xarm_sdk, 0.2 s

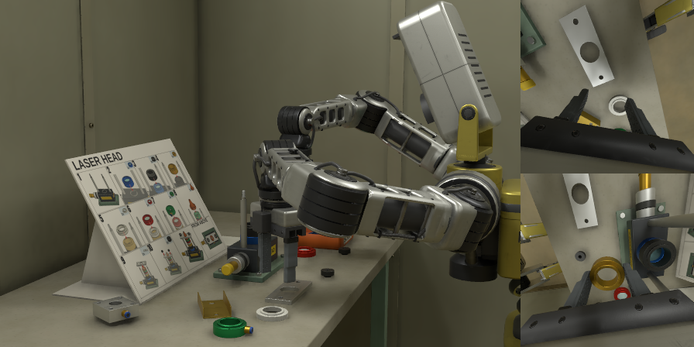R 400 1 115, -1 0 -100, 100 5 -1, 55. L 365 230 67, 0 0 -100, -80 60 0, 66. Base. Camera -50 1498 441, 33 -93 -14, -94 -33 0
right.set_servo_cartesian([400.2, 1.4, 114.7, -179.6, 0.1, 92.9])
right.set_gripper_position(429)
left.set_servo_cartesian([364.9, 230.1, 67.2, -179.8, 0.1, -126.7])
left.set_gripper_position(511)
base.move(0.0, 0.0, 0.0)

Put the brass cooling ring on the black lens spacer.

right.set_servo_cartesian([428.1, 12.3, 125.7, -180.1, 0.0, 89.4])
right.set_gripper_position(351)
left.set_servo_cartesian([358.2, 270.1, 55.2, -180.2, 0.3, -133.2])
